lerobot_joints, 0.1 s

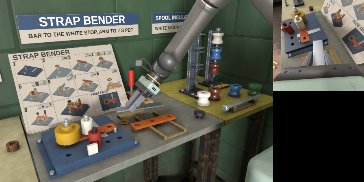R joints -8 37 6 109 -106 -36 -125, 560 261 76, 18 67 -72, 97 -26 0, 37. Torso joints 528. Camera -101 646 404, 80 -50 -33, -54 -84 -2
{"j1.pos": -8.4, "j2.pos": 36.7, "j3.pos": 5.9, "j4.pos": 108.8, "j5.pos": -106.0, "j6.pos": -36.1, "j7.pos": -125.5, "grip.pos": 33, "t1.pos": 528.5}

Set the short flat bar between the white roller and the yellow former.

{"j1.pos": -11.3, "j2.pos": 34.6, "j3.pos": 8.2, "j4.pos": 111.1, "j5.pos": -96.5, "j6.pos": -26.8, "j7.pos": -124.3, "grip.pos": 0, "t1.pos": 528.5}
